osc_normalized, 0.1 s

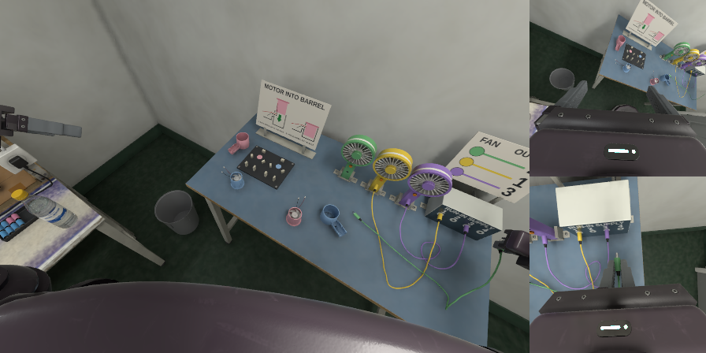R 394 -598 153, 39 -18 -90, -41 -91 0, 11. L 380 468 436, 56 -39 -73, -22 -92 32, 110. Base. Camera 123 11 741, 56 9 -82, 15 -99 0

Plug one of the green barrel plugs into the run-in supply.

[0.041, -0.052, -0.131, 0.000, 0.000, 0.000, 1.00, 0.000, 0.000, 0.000, 0.000, 0.000, 0.000, -1.00, 0.000, 0.000, 0.000]
